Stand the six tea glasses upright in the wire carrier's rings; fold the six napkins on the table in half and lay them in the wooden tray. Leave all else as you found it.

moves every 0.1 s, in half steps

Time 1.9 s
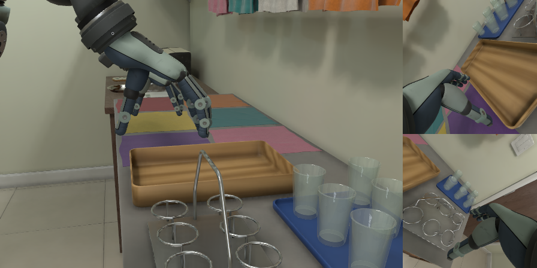C517 R487531363500600500600500507081t513490603i518589604m503590605r489590602e429453310 L475550461500600501400500493080t513510603i518411604m503411605r489410602e416441453

R497498501 L497498501
hold
Ri501500500r500491501
Rm501500500r500464495 L498500499
R498500499i502500500m502500500r502447473
Rr502457456
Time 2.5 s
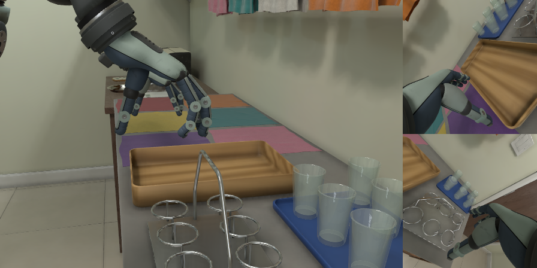C517 R487531363500600500600500507081t513490603i519589604m504590605r489553596e429453310 L475550461500600501400500493080t513510603i518411604m503411605r489410602e416441453

Rr502481464
Rr501496481
hold
Ri500499501r500500495
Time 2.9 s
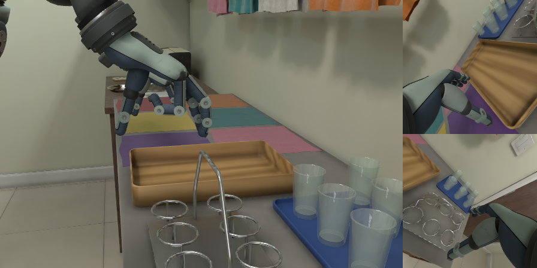C517 R487531363500600500600500507081t513489603i520589604m505590605r492533559e429453310 L475550461500600501400500493080t513510603i518411604m503411605r489410602e416441453

R504498505t500503501i500496501m500496500
R514498511500504500500t500504501m500498500
R527498521500506500500t500514503i500492502m500493501r500500498
R538498530500508500500t500501500i500501499m500498500r500501500
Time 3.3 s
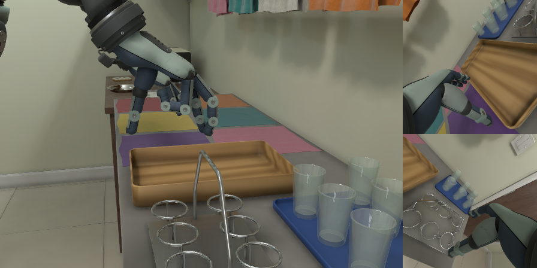C517 R490531365500600500600500504076t513495605i520581607m505586606r491534555e431452314 L475550460500600501400500493080t513510603i518411604m503411605r489410602e416441453

R552500538500510500500t500506501i500503499m500497500r500501500
R564498546499512497500t500496499i501507498m500501499r500500501
R569500549499514497500
R569502552500514500500m500501500
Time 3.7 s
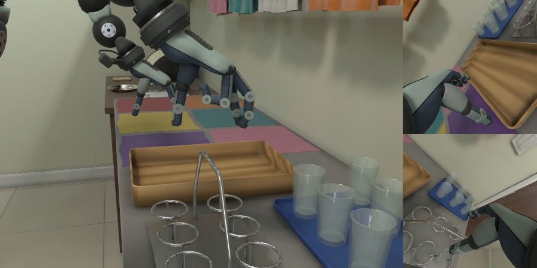C517 R504531374500600500600500495074t513496605i520581607m505585605r492534556e439453328 L475550461500600501400500493080t513510603i518411604m503411605r489410602e416441453

R569508549500514500500
R569512549501512498500
R568520546499512497500
R566526545499512497500
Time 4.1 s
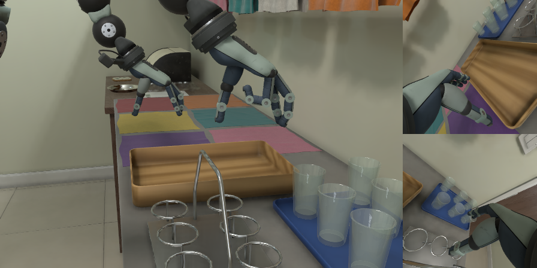C517 R519535385499600500599501486076t513494604i520582607m505585605r492534556e448460346 L475550461500600501400500493080t513510603i518411604m503411605r489410602e416441453

R565532544501510498500
R564536541501510498500
R562540540501510498500
R560544539501510498500
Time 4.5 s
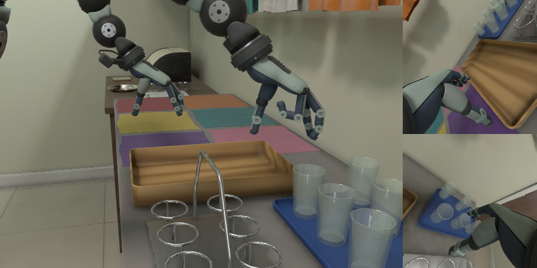C517 R533543395499600500598501478076t513494604i520582607m505585605r492534556e454475363 L475550461500600501400500493080t513510603i518411604m503411605r489410602e415441453

R554542535499508497500
R534524525
R512504512
R501496498501502498500
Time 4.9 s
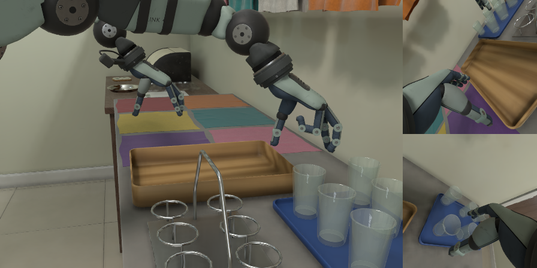C517 R541549401500600499597500475076t513494604i520582607m505585605r492534556e455493377 L475550461500600500400500493080t513510603i518411604m503411605r489410602e415441453

hold
hold
hold
hold
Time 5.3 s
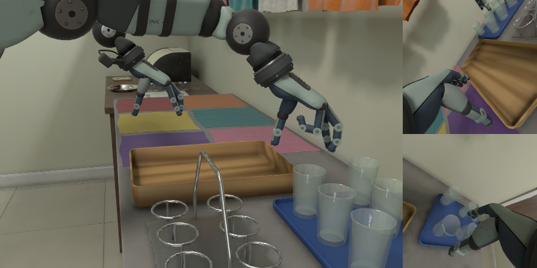C517 R541549401500600500597500474076t513494604i520582607m505585605r492534556e454494377 L475550461500600501400500493080t513510603i518411604m503411605r489410602e415441453

R495498497
R491496495
hold
R494496494
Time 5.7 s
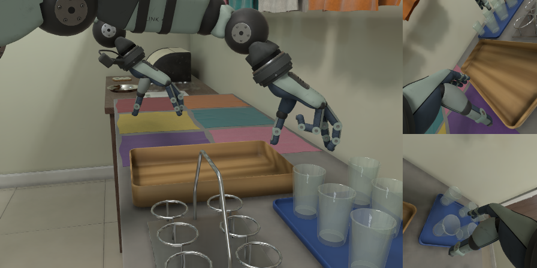C517 R541549401500600500597500474076t513494604i520582607m505585605r492534556e454493377 L475550461500600500400500493080t513510603i518411604m503411605r489410602e415441453

hold
hold
R498502496501496498500t500501500i500505499m500499500
R499506497501490498500i500503499m501500500
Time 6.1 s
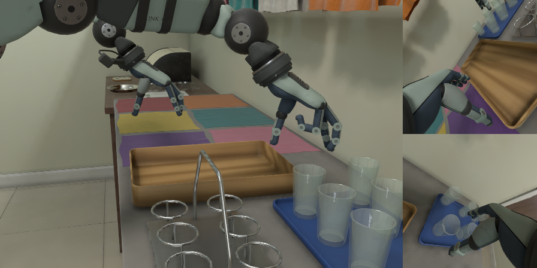C517 R541549401500600500597500475077t513495604i520583606m505585605r492534556e455492376 L475550461500600500400500493080t513510603i518411604m503411605r489410602e415441453

R504510498500486500500t500506501m500497500r500500499
R507514500500482500500t500499500i500501500m500499500r500500499
R509518501500476500500t499500500i500501500r501500500
R511520502500472500500t500498500i500499500r500500501
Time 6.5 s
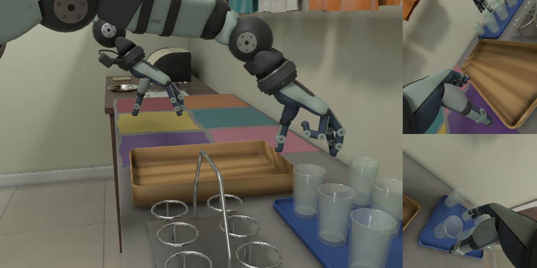C517 R543552401500600500599500488076t513496605i520586605m505583605r492534555e457492372 L475550461500600500400500493080t513510603i518411604m503411605r489410602e415441453

R511526502500472500500t500499500i500498500
R511534502501474498500
R504538500501484498500
R501536498
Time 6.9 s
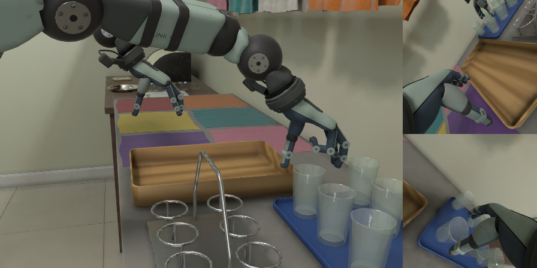C517 R546558402501600500600499505076t512495605i520584606m505583605r492534556e459495369 L475550461500600500400500493080t513510603i518411604m503411605r489410602e415441453

R497530498
R497520498500500500500
R497510498
hold
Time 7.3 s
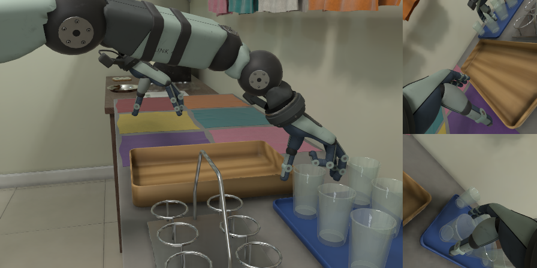C517 R546564402500600500600500506076t512495605i520584605m505583605r492534556e459498369 L475550461500600500400500493080t513510603i518411604m503411605r489410602e415441453

hold
R495498497
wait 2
Ri500499500m500498500
Rt500504500i500495500m500495500
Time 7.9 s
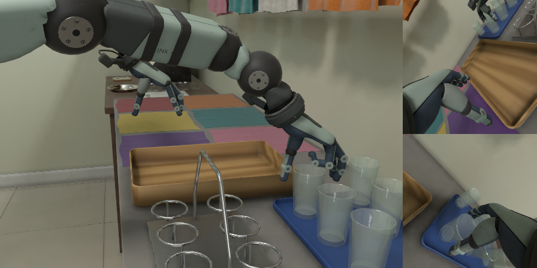C517 R546564402500600500600500506076t512495605i520583605m505583605r492534556e459498369 L475550461500600500400500493080t513510603i518411604m503411605r489410602e415441453

hold
Ri500496500m500495500
Rt500503500i500496500m500495500
Ri500496500m500495500
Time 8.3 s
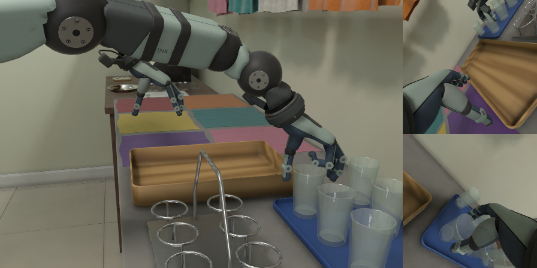C517 R546564402500600500600500506065t513500605i520578606m505577605r492534556e459498369 L475550461500600500400500493080t513510603i518411604m503411605r489410602e415441453

Rt500503500i500496500m500495500
Ri500496500m500495500
Rt500502500i500496500m500495500
Rt500502500i500496500m500495500
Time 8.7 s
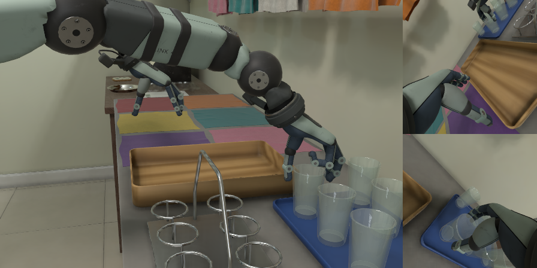C517 R546564402500600500600500506056t513503605i520572606m505570605r492534556e459498369 L475550461500600500400500493080t513510603i518411604m503411605r489410602e415441453

Rt500502500i500496500m500495500
Rt500502500i500496500m500495500
Rt500503500i500495500m500495500
Ri500495500m500500499
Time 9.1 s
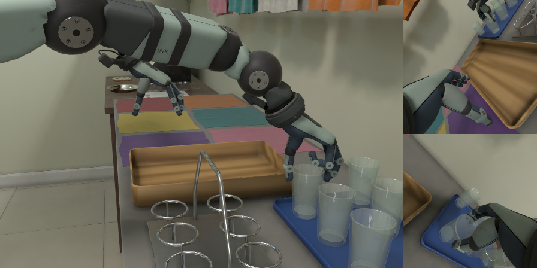C517 R546564402500600500600500506050t513504605i520568606m505566605r492534556e459498369 L475550461500600500400500493080t513510603i518411604m503411605r489410602e415441453

Rt500498500i500495500m500501500
Rt500503500i500498500m500497500r500500499
Rt500510500i499496499m500494499r500500497
Rt501516499i499495499m500492498
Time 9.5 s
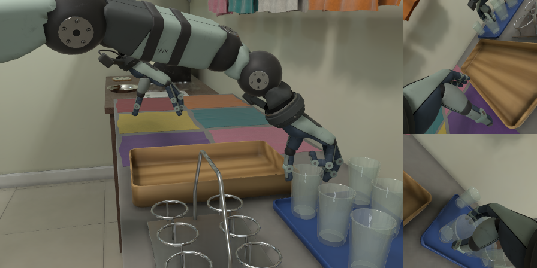C517 R546564402500600500600500506048t513504605i520566606m505565605r492534555e459498369 L475550461500600500400500493080t513510603i518411604m503411605r489410602e415441453

Ri499494499
Rt501515499i500493499m500492498r500500498
Rr500500498
Rr500500498
Rr500500498
R497496498
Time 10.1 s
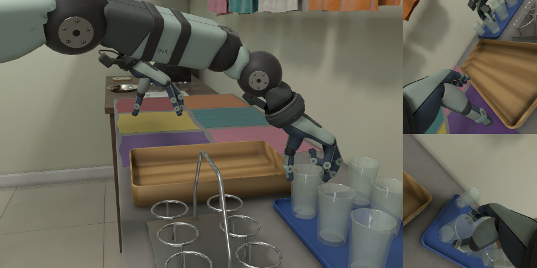C517 R546564402500600500600500506047t513505605i520566605m505564605r492534551e459498369 L475550461500600500400500493080t513510603i518411604m503411605r489410602e415441453

R497484498i499493499r500500498
R495470497
R493452496
R487438494502504501500r500501498
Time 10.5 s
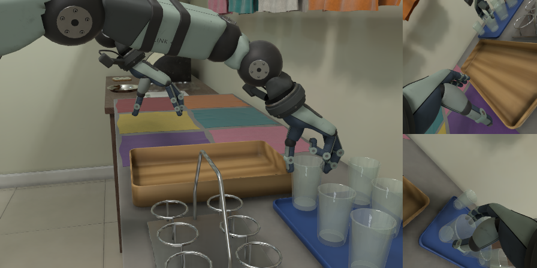C517 R546559402501600500600499506047t513505605i520566605m505564605r492534549e459494368 L475550461500600500400500493080t513510603i518411604m503411605r489410602e415441453

R473428495502510501500
R456422495500514500500
R443422493500518500500
R436424494500520500500r500501499
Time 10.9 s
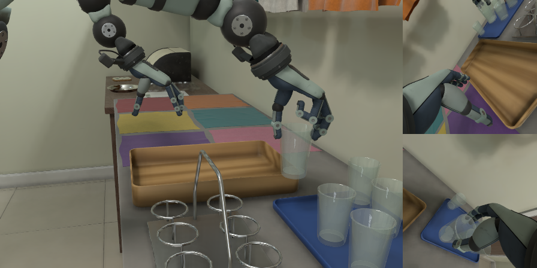C517 R538543401500600500600500496047t513505605i520566605m505564605r492535547e455478365 L475550461500600500400500493080t513510603i518411604m503411605r489410602e415441453

R433428494500522500500
R432432492499524502500
R427440489501526503500
R421450484502528501500
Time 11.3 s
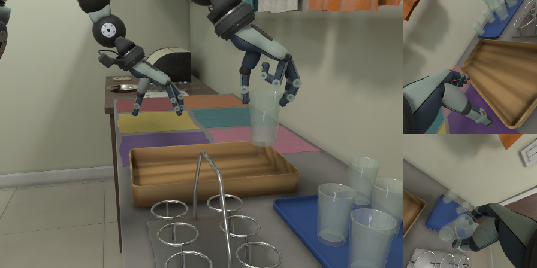C517 R524529400500600500598500479047t513505605i520565605m505564605r492536546e447464363 L475550461500600500400500493080t513510603i518411604m503411605r489410602e415441453

R417464478500532500500
R414478471499534502500
R415490470499534502500
R417496468500534500500e463464496
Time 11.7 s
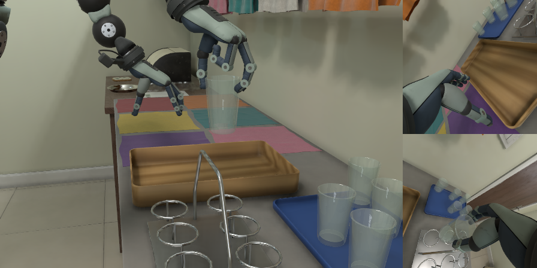C517 R506524395501600500590500457047t513505605i520565605m505564605r492536546e439455360 L475550461500600500400500493080t513510603i518411604m503411605r489410602e416441453

R417502468502534501500e457464502
R420508470501534503500e461472507
R433526476499532502500e477490514
R450548482500532500500e493504524
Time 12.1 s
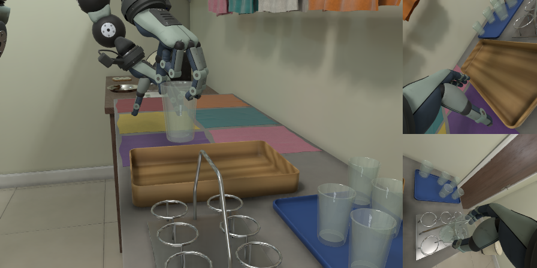C517 R490526389501600500577500436047t513505605i520565605m505564605r492536546e431449361 L474550461500600500400500493080t513510603i518411604m503411605r489410602e416441453

R474572489500526500500e515522530
R491584495499518502500
R498580499499510502500
R498566499
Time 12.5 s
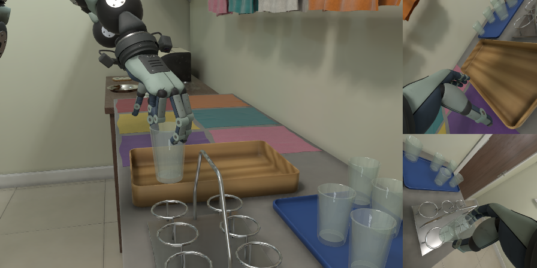C517 R487543388500600500566500425047t513505605i520565605m505564605r492536546e436455367 L475550461500600500400500493080t513510603i518411604m503411605r489410602e416441453

R497548498
R497532498
R498514496
R499504497
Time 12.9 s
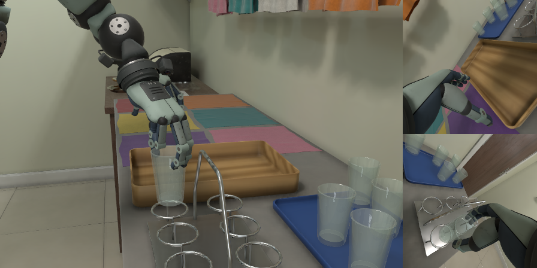C517 R486551387500600500566500425047t513505605i520565605m505564605r492536546e440459368 L475550461500600501400500493080t513510603i518411604m503411605r489410602e416441453

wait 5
R498498499
hold
R498498499
hold
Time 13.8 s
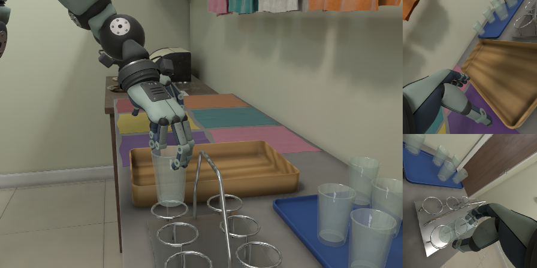C517 R487551388500600500566500425047t513505605i520565605m505564605r492536546e440459368 L475550461500600500400500493080t513510603i518411604m503411605r489410602e416441453

hold
R497500498
R496504500
R496508500
R496510500
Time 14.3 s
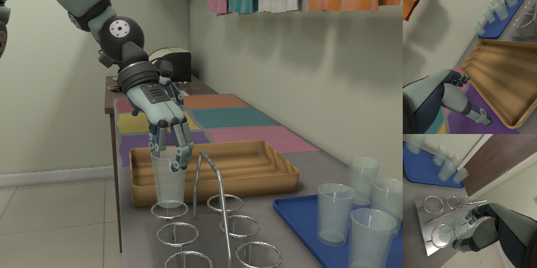C517 R486552388500600500566500425047t513505605i520565605m505564605r492536546e440460369 L475550461500600500400500493080t513510603i518411604m503411605r489410602e416441453

R494510499
R496510500
R496510500
R497510498
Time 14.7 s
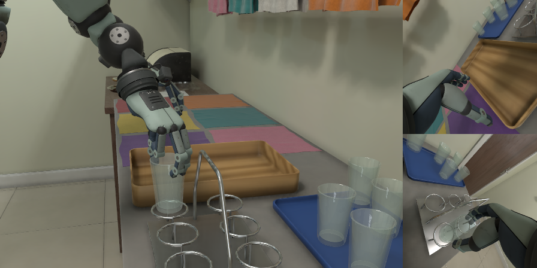C517 R486555388500600500566500425047t513505605i520565605m505564605r492536546e441461370 L475550461500600500400500493080t513510603i518411604m503411605r489410602e416441453

R499510497
R499508497
R498508499
R497510498
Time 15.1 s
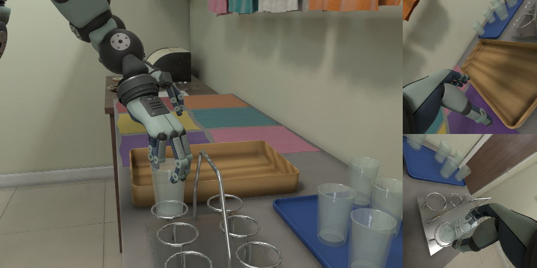C517 R486557388500600500566500425047t513505605i520565605m505564605r492536546e442462370 L475550461500600500400500493080t513510603i518411604m503411605r489410602e416441453

R497510498
R498510499501500498500
R498510499
R497510498
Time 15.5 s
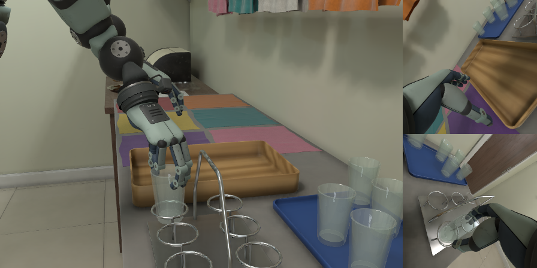C517 R486559388500600500566500425047t513505605i520565605m505564605r492536546e443464371 L475550461500600500400500493080t513510603i518411604m503411605r489410602e416441453

R497510498
R499510497
R499508497
R499508497
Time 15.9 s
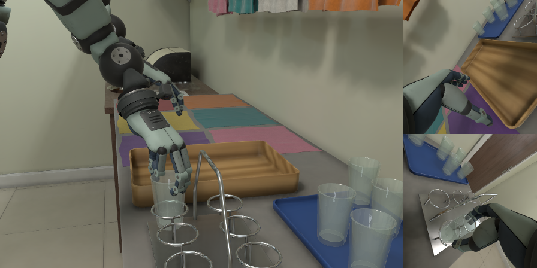C517 R486562388500600500566500425047t513505605i520565605m505564605r492536546e444466371 L475550461500600500400500493080t513510603i518411604m503411605r489410602e416441453

R498510499
R498510499
R497510498
R497510498
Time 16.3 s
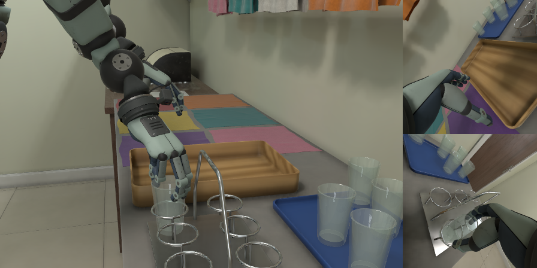C517 R486564388500600500566500425047t513505605i520565605m505564605r492536546e445467372 L475550461500600500400500493080t513510603i518411604m503411605r489410602e416441453

R498508499
R498496499
hold
hold
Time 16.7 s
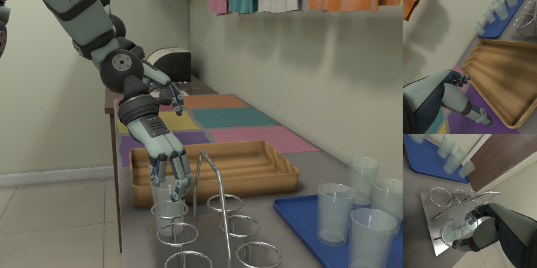C517 R486564388500600500566500425047t513505605i520565605m505564605r492536546e445467372 L475550461500600500400500493080t513510603i518411604m503411605r489410602e416441453

hold
R497498498
hold
Rt500508500i499496500m500496500
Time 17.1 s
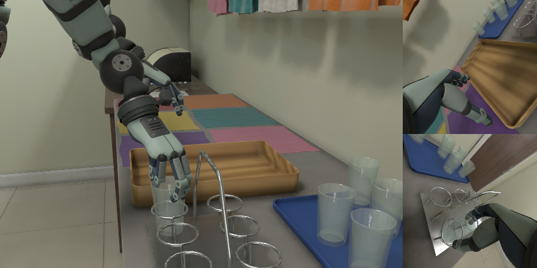C517 R486564388500600500566500425047t513505605i520565605m505564605r492536546e445467372 L475550461500600500400500493080t513510603i518411604m503411605r489410602e416441453

R498500499t500501500i500499500m500499500
Rt500499500i500501500m500501500
hold
Rt500499500i500501500m500501500
Ri500501500m500501500
Rt500496500i500504500m500505500
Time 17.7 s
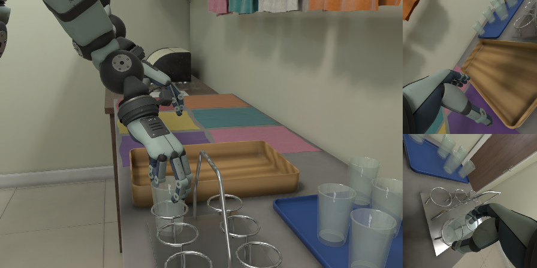C517 R486564388500600500566500425051t513503605i520567605m505566605r492536546e445467372 L475550461500600500400500493080t513510603i518411604m503411605r489410602e416441453

Rt500493500i500511500m500511500r500499504
Rt500494500m500512500r500498506
Rt500498500r500498507
Rt500501500
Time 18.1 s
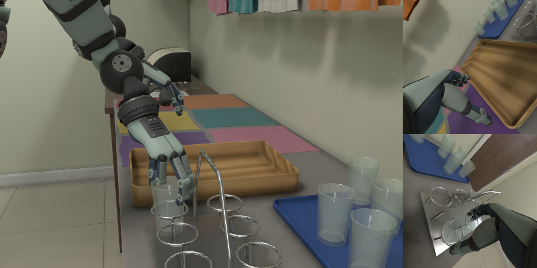C517 R486565388500600500566500425069t513497605i520578605m505578605r492534552e445467372 L475550461500600500400500493080t513510603i518411604m503411605r489410602e416441453

Rt500503500r500500503
Rt500503500
hold
Rr500500501
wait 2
R499486497
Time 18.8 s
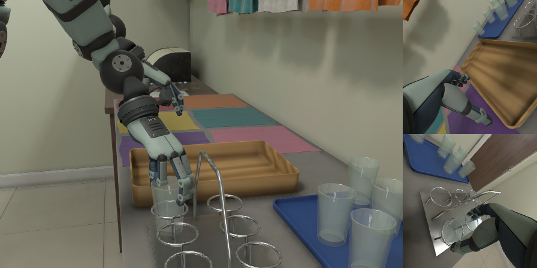C517 R486565388500600500566500425066t513500605i520578605m505579605r492534556e445467372 L475550461500600500400500493080t513510603i518411604m503411605r489410602e416441453

R499470497
R497454498
R497440498
R498424496
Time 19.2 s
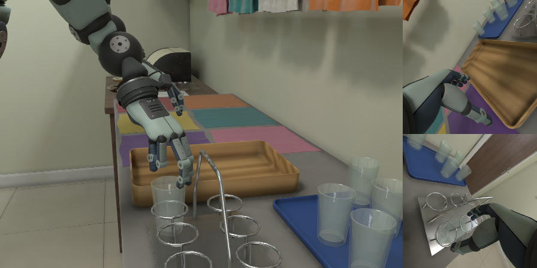C517 R486555388501600500566500425066t513500605i520578605m505579605r492534556e441462370 L475550461500600500400500493080t513510603i518411604m503411605r489410602e416441453

R499414497
R512412496499496502500
R527420493499488502500
R554448488500480500500
